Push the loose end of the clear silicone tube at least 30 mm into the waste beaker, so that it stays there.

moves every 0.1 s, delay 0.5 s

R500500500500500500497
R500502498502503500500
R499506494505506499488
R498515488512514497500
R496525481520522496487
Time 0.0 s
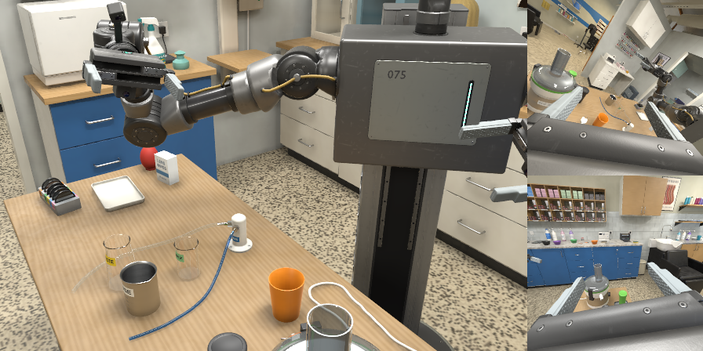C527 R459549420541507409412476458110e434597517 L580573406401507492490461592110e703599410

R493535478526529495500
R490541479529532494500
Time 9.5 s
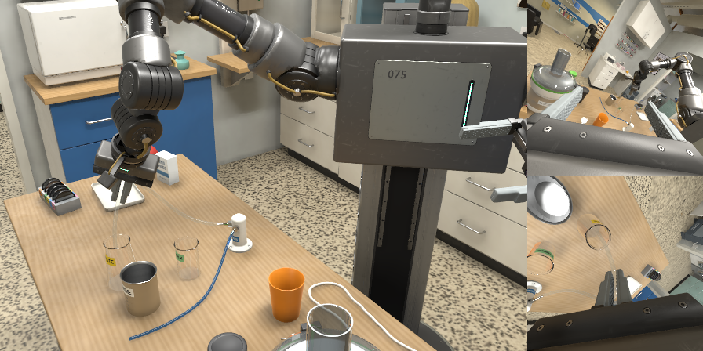C527 R429621461465587534407465493006e448515478 L580573405401507492490461592110e703599410

R500511498498500501500
R500505499
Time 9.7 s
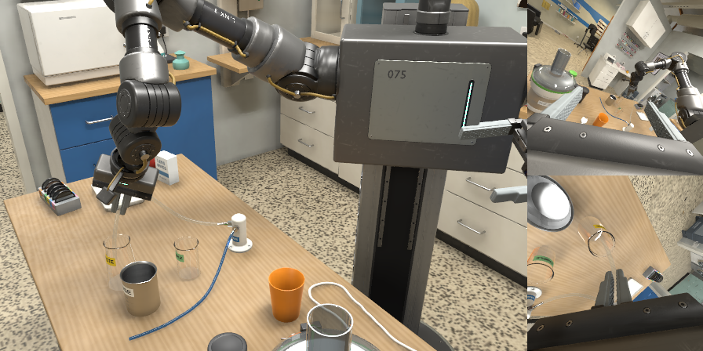C527 R429626460465587534407465493006e447519475 L580573405401507492490461592110e703599410

R500501500499500500500
hold
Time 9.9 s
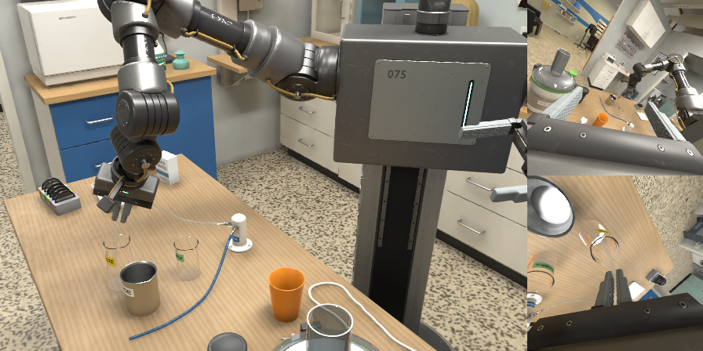C527 R428631459465588532407465494006e445523475 L580573406401507492490461592110e703599410

hold
hold
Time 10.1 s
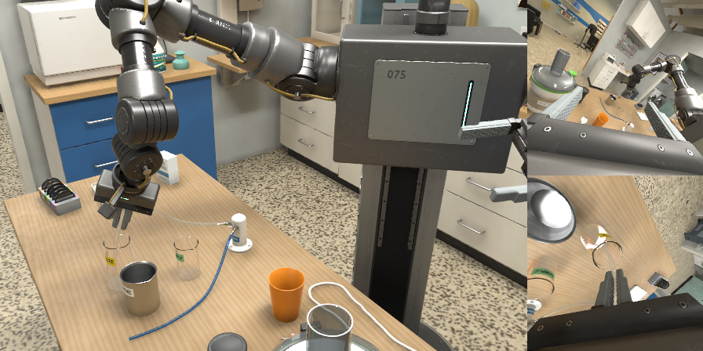C527 R428634459464588530407464495006e444524475 L580573406401507492490461592110e703599410

R500500500500500500510
R501500500500500500508
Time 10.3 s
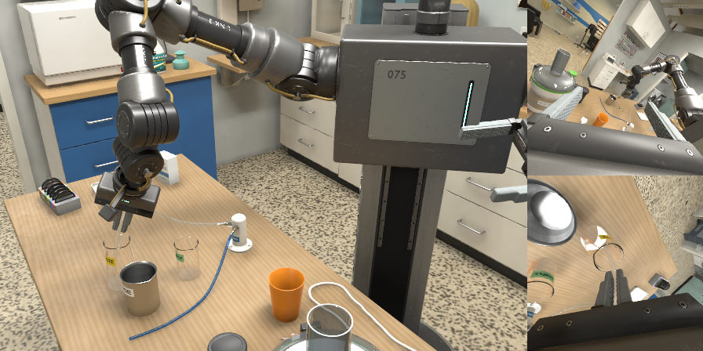C527 R428634459465589530407464495006e444525475 L580573406401507492490461592110e703599410

hold
R500500500
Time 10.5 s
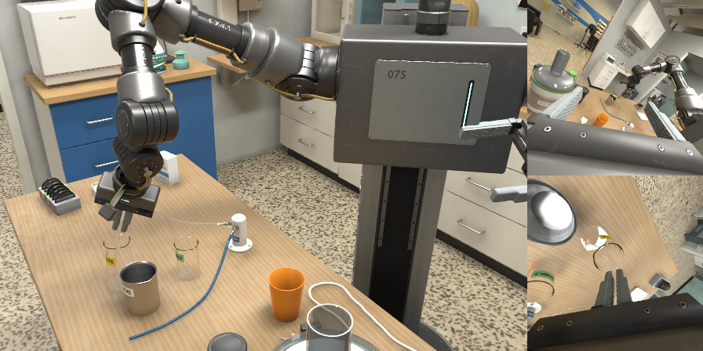C527 R428634459465589530407465495006e444525475 L580573406401507492490461592110e703599410

R500500500500500500515
hold
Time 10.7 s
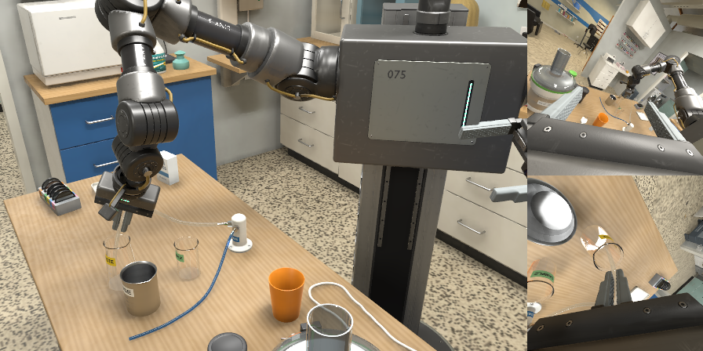C527 R428634459465589530407465495012e444525475 L580573406401507492490461592110e703599410

hold
hold
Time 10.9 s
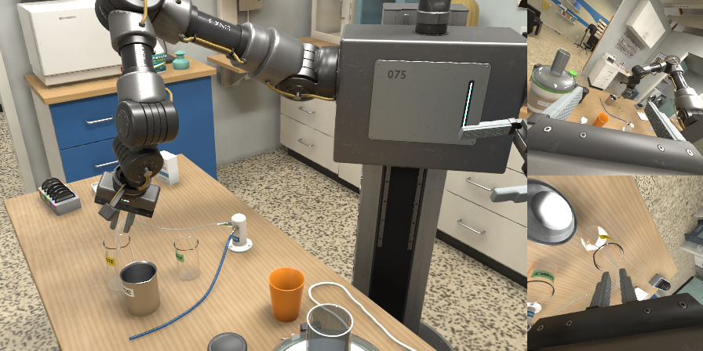C527 R429634459465589530407465495014e444525475 L580573406401507492490461592110e703599410

hold
hold
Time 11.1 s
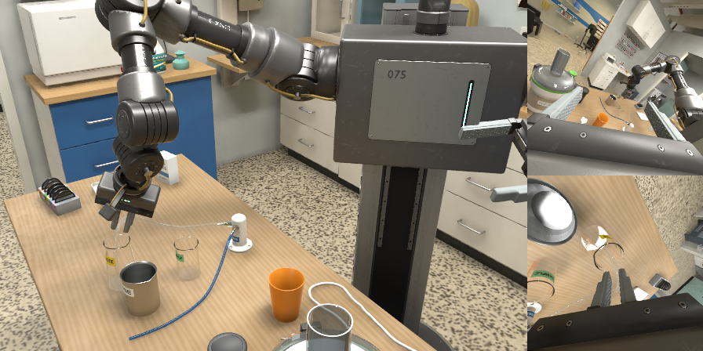C527 R428634459465589530407465495014e444525475 L580573406401507492490461592110e703599410

R500496500500500500504
R501490499
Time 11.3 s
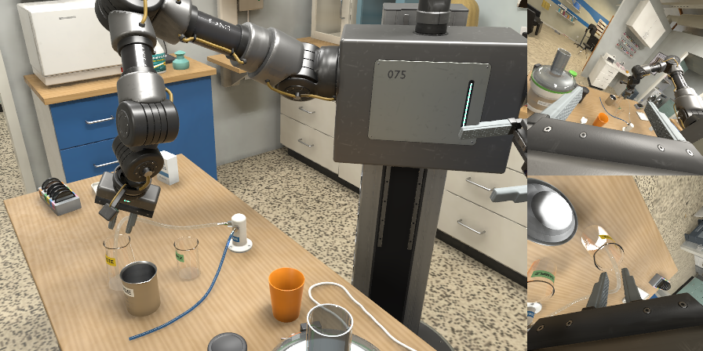C527 R429634459465589530407465495029e444525475 L580573406401507492490461592110e703599410

R502479498500500500509
R504467497
R505457496500500500509
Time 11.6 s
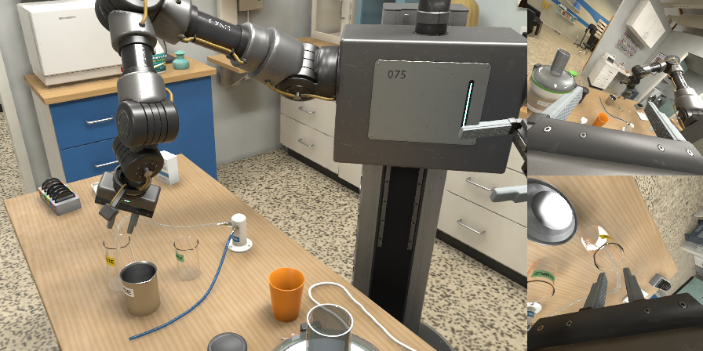C527 R429634459465589530407465495030e444525475 L580573406401507492490461592110e703599410

R506453496
R505459497500500500503
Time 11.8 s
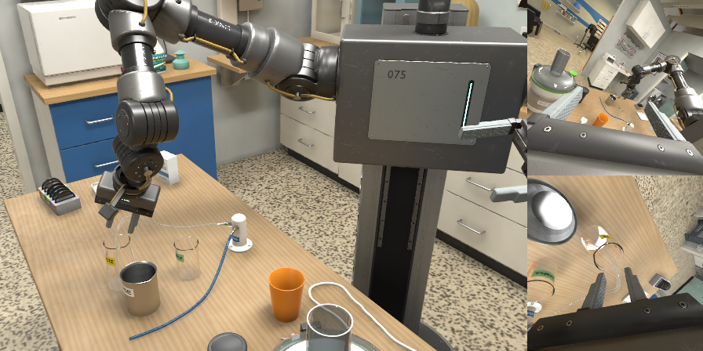C527 R429632459465589530407465495034e444524476 L580573406401507492490461592110e703599410

R503471497
R501484498
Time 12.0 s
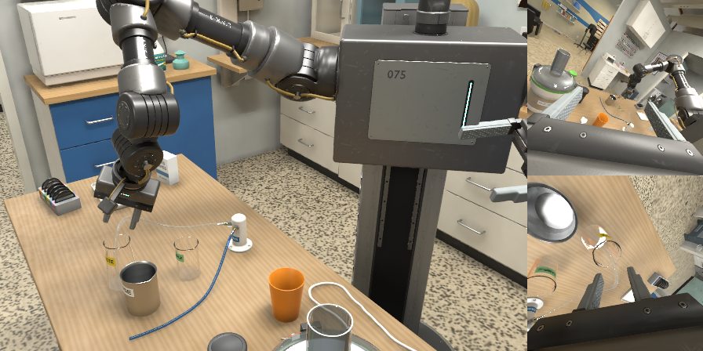C527 R429627458465589530407465495042e446520477 L580573406401507492490461592110e703599410

R500493499
hold
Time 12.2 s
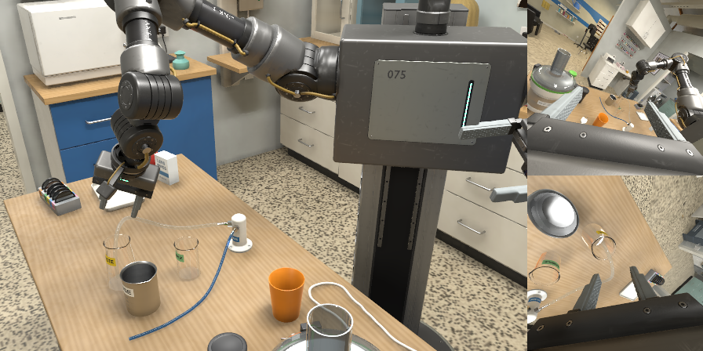C527 R431616457465589529407465495055e449514480 L580573406401507492490461592110e703599410

hold
hold
